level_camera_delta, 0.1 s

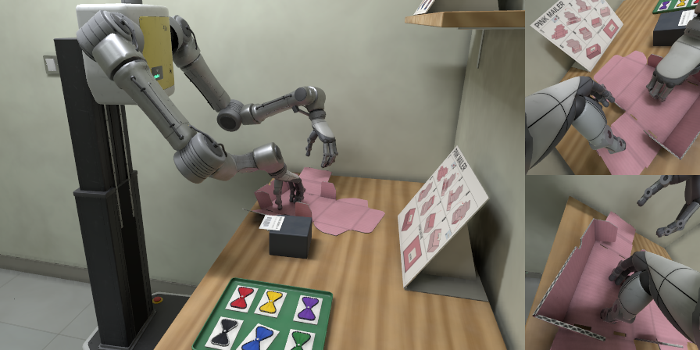R 80 612 1366, 1 100 0, 70 -1 71, 59, tips 12 13 134, 25 88 135, 7 88 135, -11 89 131. L 198 490 1500, -23 97 8, -61 -20 77, 78, tips 11 -4 134, 25 -99 135, 6 -97 135, -11 -98 131. Base. Camera 1430, 0 35 94, 100 1 0

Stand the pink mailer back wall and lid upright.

R498520497500500501485t502513499i501501500m500502502r500500500 L507503494497520498493t500494500i500503500m500502500r500504500 B500500500
